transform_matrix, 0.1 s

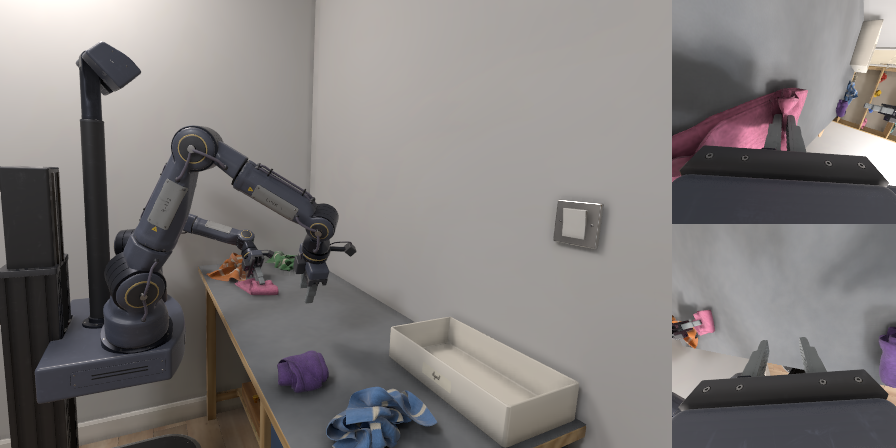R 458 -267 910, 4 47 -88, -8 -88 -47, 44. L 469 210 791, 8 -80 -59, 6 -59 81, 7. Base. Camera 87 -1167 1231, 44 89 -14, 90 -44 4
right matrix: 0.996 -0.075 0.043 0.458 -0.086 -0.880 0.467 -0.267 0.002 -0.469 -0.883 0.910; gripper: 0.044
left matrix: 0.995 0.062 0.083 0.469 0.103 -0.588 -0.802 0.210 -0.001 0.806 -0.592 0.791; gripper: 0.007
base: 0.000 0.000 0.000

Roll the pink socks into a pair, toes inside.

right matrix: 0.996 -0.075 0.043 0.458 -0.087 -0.880 0.468 -0.267 0.002 -0.470 -0.883 0.910
left matrix: 0.995 0.064 0.082 0.469 0.104 -0.588 -0.802 0.209 -0.003 0.806 -0.591 0.793; gripper: 0.000
